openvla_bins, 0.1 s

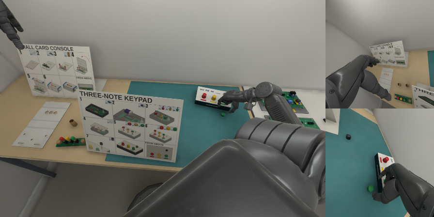R 338 -3 743, 0 60 80, -69 -58 43, 32, tips 15 14 124, 15 79 126, 6 43 74, -10 40 66, -22 40 57. L -400 -201 376, -1 61 80, 57 65 -49, 96, tips 15 12 123, 21 -106 124, 4 -106 125, -13 -107 122, -28 -104 102. Base. Head -35 52. Camera 644, 0 -61 -79

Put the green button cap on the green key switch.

129 131 129 128 128 128 82 128 128 128 128 128 128 128 128 128 128 128 128 128 128 128 128 128 128 128 128 128 255 128 128 128 128 128 128 128 128 128 128 128 128 128 128 128 128 128 128 128 128
